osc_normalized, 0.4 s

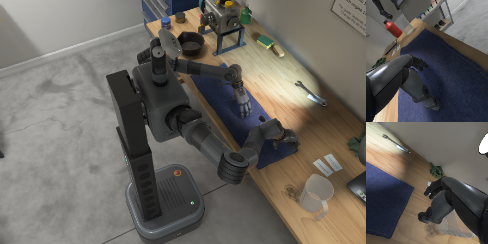R 507 -329 185, -1 -1 -100, 100 -8 -1, 51, tips 17 13 123, 27 80 125, 6 80 124, -16 80 121. L 508 57 16, 2 -1 -100, -5 100 -1, 96, tips 17 12 122, 29 -105 124, 6 -107 124, -18 -106 121. Base. Camera -267 -997 1577, 23 56 -80, 92 -40 -2

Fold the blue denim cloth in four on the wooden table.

[0.000, 0.000, 0.000, 0.000, 0.000, 0.000, -0.06, 0.000, 0.000, 0.000, 0.000, 0.000, 0.000, 0.000, 0.000, 0.000, 0.000, 0.000, 0.000, -0.001, 0.001, -0.003, 0.000, 0.000, 0.000, -0.92, 0.000, -0.056, 0.017, -0.002, 0.028, 0.011, 0.000, 0.012, 0.000, 0.001, 0.029, 0.000, 0.000, 0.000, 0.000]
